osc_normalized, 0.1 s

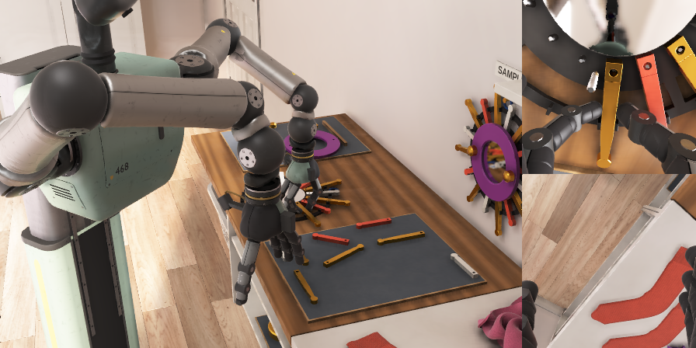R 479 -74 269, 0 0 -100, 0 100 0, 126, tips 0 -75 145, 23 74 147, 0 74 147, -23 74 147. L 184 546 25, 2 -3 -100, 49 87 -1, 12, tips 0 16 145, 23 -78 145, 0 -14 146, -23 -88 141. Base. Camera 1048 -889 939, -52 74 -43, 83 56 -4

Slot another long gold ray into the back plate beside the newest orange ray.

[0.000, 0.000, 0.000, 0.000, 0.000, 0.000, -1.00, 0.000, 0.000, 0.000, 0.000, 0.000, 0.000, 0.000, 0.000, 0.000, 0.000, 0.000, 0.000, 0.003, 0.002, 0.038, 0.006, 0.019, 0.000, 0.57, 0.000, 0.032, 0.000, 0.000, -0.069, -0.037, 0.000, -0.033, -0.001, 0.000, -0.041, -0.030, 0.000, 0.000, 0.000]
